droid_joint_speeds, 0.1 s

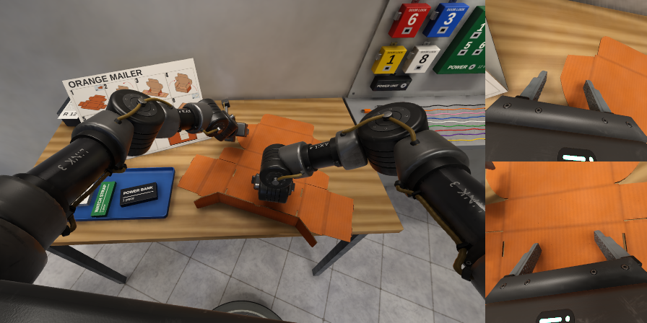R joints 77 -2 -124 84 -57 -47 2, 565 -40 18, 61 -4 -79, -8 -100 0, 103. L joints 75 4 -123 45 -22 -15 -46, 773 112 37, 66 -11 -74, -9 -99 7, 71. Torso joints 859. Base. Head 7 53. Camera 122 11 697, 60 7 -79, 12 -99 0

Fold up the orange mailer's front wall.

[0.00, 0.00, 0.00, -0.01, 0.01, 0.01, -0.01, 0.05, -0.01, -0.02, -0.01, -0.05, 0.01, 0.03, 0.00, 0.35, -0.001, 0.000, 0.000, 0.00, 0.00, 0.00]
